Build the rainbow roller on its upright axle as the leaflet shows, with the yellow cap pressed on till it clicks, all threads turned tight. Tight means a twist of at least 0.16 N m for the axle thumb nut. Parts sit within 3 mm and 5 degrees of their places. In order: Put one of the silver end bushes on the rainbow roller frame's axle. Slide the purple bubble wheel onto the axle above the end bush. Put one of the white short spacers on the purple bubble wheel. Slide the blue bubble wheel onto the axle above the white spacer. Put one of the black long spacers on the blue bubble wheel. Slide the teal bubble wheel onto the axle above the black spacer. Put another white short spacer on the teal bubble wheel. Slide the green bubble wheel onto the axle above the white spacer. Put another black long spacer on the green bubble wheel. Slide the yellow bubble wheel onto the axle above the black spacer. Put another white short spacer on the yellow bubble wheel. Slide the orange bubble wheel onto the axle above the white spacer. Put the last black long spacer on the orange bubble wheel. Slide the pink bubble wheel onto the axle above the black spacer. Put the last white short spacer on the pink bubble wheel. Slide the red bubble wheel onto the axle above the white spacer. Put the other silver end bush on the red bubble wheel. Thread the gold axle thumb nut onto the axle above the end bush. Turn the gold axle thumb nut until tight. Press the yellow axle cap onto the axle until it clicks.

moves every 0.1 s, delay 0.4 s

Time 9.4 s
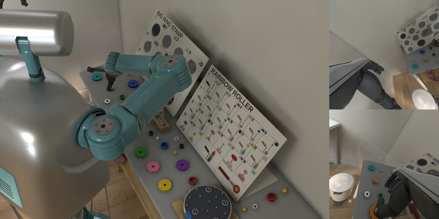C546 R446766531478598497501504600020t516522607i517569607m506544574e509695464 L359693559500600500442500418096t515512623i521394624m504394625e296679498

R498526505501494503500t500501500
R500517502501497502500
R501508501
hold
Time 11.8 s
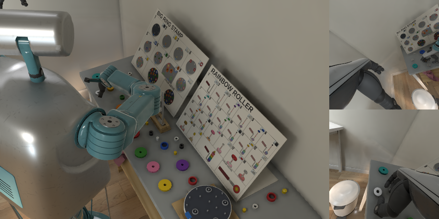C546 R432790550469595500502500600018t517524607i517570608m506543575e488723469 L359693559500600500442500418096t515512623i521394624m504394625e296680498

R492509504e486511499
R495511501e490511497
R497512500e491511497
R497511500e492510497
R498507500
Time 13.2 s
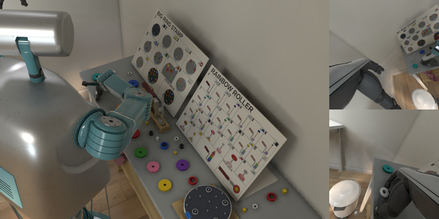C546 R428797552469595500502500600018t517524606i517570607m506543575e480729468 L359693558500600500442500418096t515512623i521394624m504394625e296680498

Ri500496501
Ri500496501
Rt499498500i499499500m500500499
Rt499500500i500498499m500500497
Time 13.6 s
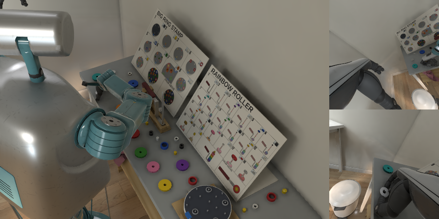C546 R428797552469595500502500600015t517526606i518567607m506543575e479730468 L359693558500600500442500418096t515512623i521394624m504394625e296680498

Rt499501499
Rt500503500i501497499m500500497
Rm500500497
Rm500500497
hold
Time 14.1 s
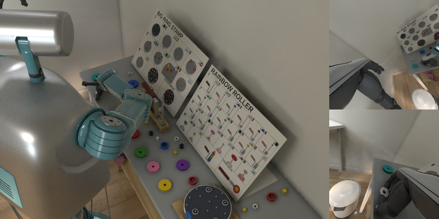C546 R428797552469595500502500600013t517527606i518565607m506544573e479730468 L358693559500600500442500418096t515512623i521394624m504394625e296680498

Ri500496499m500500497
hold
hold
R500498500t499502499m500500497
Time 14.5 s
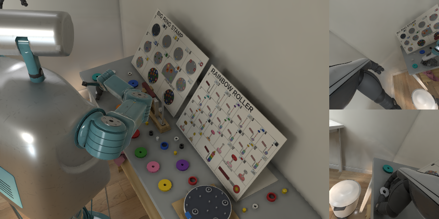C546 R428797552469595500502500600011t518528606i518565607m506544569e479730468 L359693558500600500442500418096t515512623i521394624m504394625e296680498

R501492499
R504480498
R509471494
R521468486t500501499i500497499m500501500
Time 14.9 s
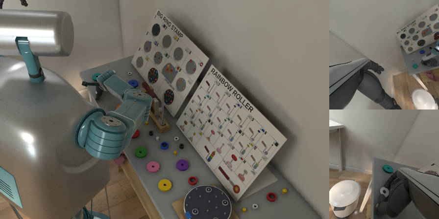C546 R428797552469595500502501600011t518528606i518565607m506544566e480730468 L358693559500600500442500418096t515512623i521394624m504394625e296680498

R533470478500500500500m500501501
R540471474
R541471473t500502499i501496498
R540472472
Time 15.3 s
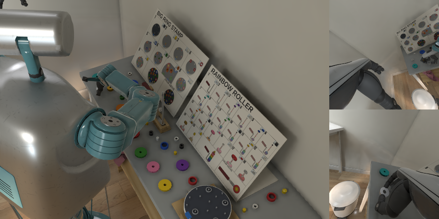C546 R433786549469595501502500600011t517529606i517565608m506544564e490727466 L358693559500600500442500418096t515512623i521394624m504394625e296680498

R540472472m500500499
R541472472e539480471
R541471473e536478469
R540472473e532479466
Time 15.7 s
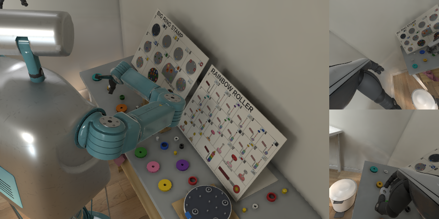C546 R450773537469595501502499600011t517529606i518565608m506545565e511722456 L359693559500600500442500418096t515512623i521394624m504394625e296680498

R540472472e528479465
R541472472e526479462
R541472473
R541472473
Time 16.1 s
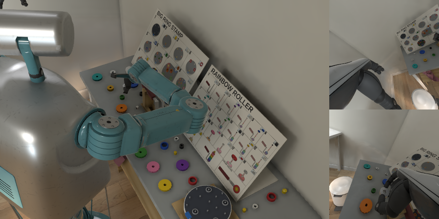C546 R465762526469595501502499600011t517529606i518565608m506545564e523716445 L359693559500600500442500418096t515512623i521394624m504394625e296680498

R541474473
R540482473
R537491475
R527497482
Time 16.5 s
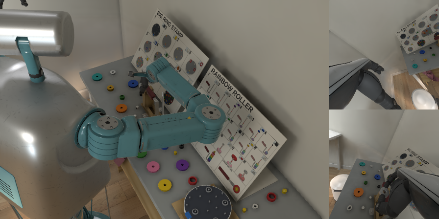C546 R484749513469595501502500600011t517529606i518565607m506545564e536706424 L359693559500600500442500418096t515512623i521394624m504394625e296680498

R517502489t500501499i500497499
R508502495m500500501
Rm500499502
Rm500499503
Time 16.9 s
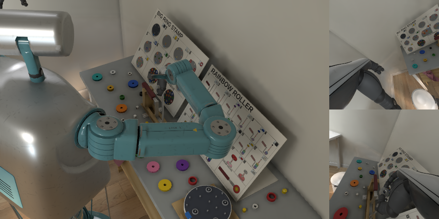C546 R499744502469595501502500600011t517529606i518565607m506545564e539703409 L359693559500600500442500418096t515512623i521394624m504394625e296680498

hold
hold
hold
hold
hold
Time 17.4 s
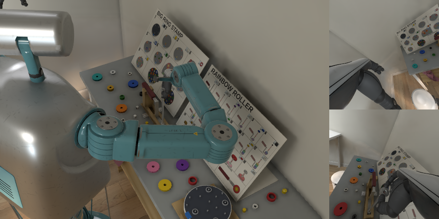C546 R501744501469595500502500600011t517529606i517565608m506544567e539703407 L359693559500600500442500418096t515512623i521394624m504394625e296680498

hold
R499501503
R499502505
R499505504
R499507501
R500511500e500501499
R500517500
R500527500
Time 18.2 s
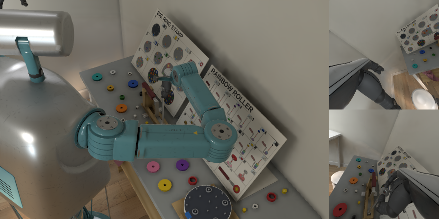C546 R501745502469595500502500600011t517529606i517565608m506544567e539703409 L359693559500600500442500418096t515512623i521394624m504394625e296680498

R500536500
R501541500
R501541499
R500541499
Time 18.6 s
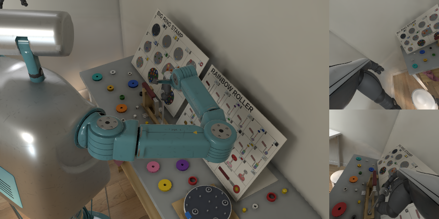C546 R501751502469595500502500600011t517529606i517565608m506544567e539706409 L358693559500600500442500418096t515512623i521394624m504394625e296680498

R500542500e496515503
R501542500
R501540500t500501500
R500534499i501496499m500501499
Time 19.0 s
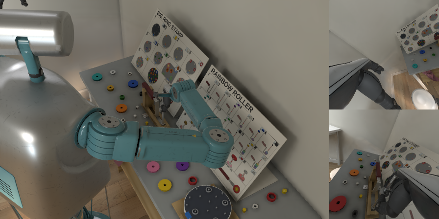C546 R501768502469595500502500600011t517529606i517565608m506544567e537713409 L358693559500600500442500418096t515512623i521394624m504394625e296680498

R500525499i500497499
R501514500i500499500m500500499
R501506500t500499500i500501500m500499501
Rt500498500i500502500
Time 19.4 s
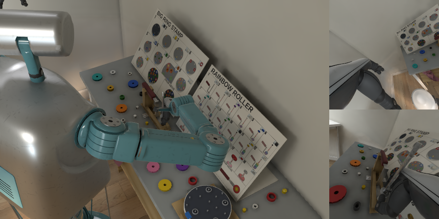C546 R501786502469595500502501600011t518529606i517565608m506544567e535720411 L358693559500600500442500418096t515512623i521394624m504394625e296680498

Rt500497501i500502500
Rt499497501i499502500
Rt499496500i499504500
Rm500500502
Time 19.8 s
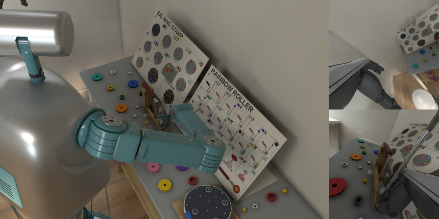C546 R501791502469595500502500600012t518528606i517566608m506544567e534722412 L358693559500600500442500418096t515512623i521394624m504394625e296680498

Rm500500504
R503495500m500500505
R508487500m500500504
R517477498m500500503
